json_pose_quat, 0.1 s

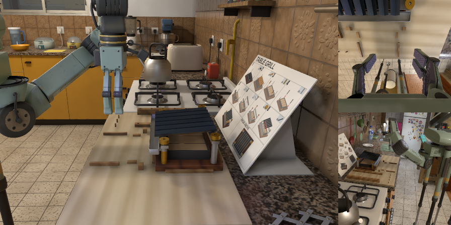R 528 -166 180, 0 0 -100, -23 -97 0, 90. Base. Camera 481 -860 401, 25 91 -34, 97 -26 1
{"arm": {"position": [0.528, -0.166, 0.180], "rotation": [0.000, -0.994, 0.113, 0.002], "gripper": 0.090}, "base": [0.000, 0.000, 0.000]}

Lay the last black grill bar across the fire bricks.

{"done": true}
